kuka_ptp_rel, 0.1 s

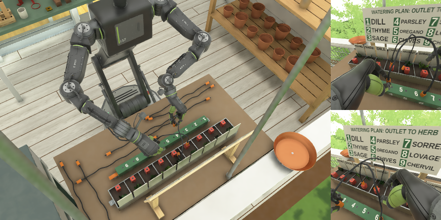R joints 78 41 -83 65 104 -37 22, 666 -177 977, -2 60 -80, 100 6 2, 13, tips 15 27 124, 16 66 126, 6 44 74, -10 40 66, -21 39 59. L joints 79 16 -96 92 28 -73 133, 588 -40 942, 32 -46 -83, -84 -53 -3, 1, tips 15 -35 124, 16 -58 125, 7 -45 62, -10 -43 55, -22 -42 50. Torso joints 441. Base. Camera 1137 -503 2206, -43 31 -85, 55 83 3

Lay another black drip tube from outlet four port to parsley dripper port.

R: PTP_REL {A1 0.82, A2 4.02, A3 -0.25, A4 4.45, A5 -0.73, A6 -0.23, A7 2.37}
R: GRIP(14.7)
R: SET_thumb({thumb_x 0.0, thumb_y 0.9, thumb_z -0.3})
L: PTP_REL {A1 1.94, A2 0.97, A3 1.34, A4 2.59, A5 2.18, A6 -2.18, A7 -0.66}
L: GRIP(0.5)
L: SET_thumb({thumb_x 0.1, thumb_y -2.7, thumb_z -1.4})
L: SET_index({index_x 0.4, index_y 3.0, index_z -1.5})
